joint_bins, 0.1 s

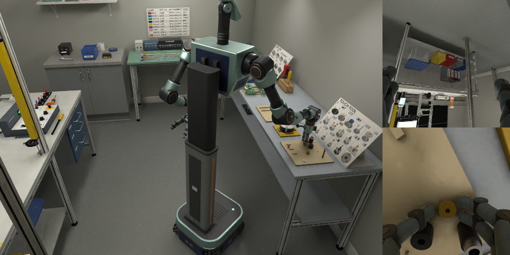R joints 13 22 67 23 -80 -33, 479 -414 880, 4 2 -100, 91 41 4, 31, tips 0 -25 145, 12 24 146, -12 23 146. L joints -41 7 102 1 -111 84, -28 298 882, -76 10 -65, -14 -99 0, 126, tips 0 75 145, 12 -74 147, -12 -74 147. Torso joints 920. Base. Camera -1138 -912 1964, 60 59 -54, 69 -72 -1

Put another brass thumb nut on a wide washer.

128 128 128 128 128 128 53 128 131 128 128 124 128 128 125 128 128 128 128 128 128 128 255 128 128 128 128 128 128 128 128 128 128 128 128 128
